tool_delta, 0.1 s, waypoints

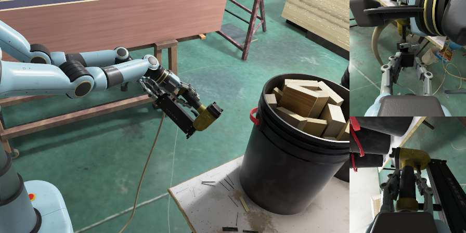R 149 750 942, 83 53 -19, -56 80 -20, 35. L 4 776 989, 72 43 -54, -44 -32 -84, 30. Camera 1645, 7 66 75, 100 -10 0

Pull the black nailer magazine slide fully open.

R502498496501502500465 L500504466500500501470
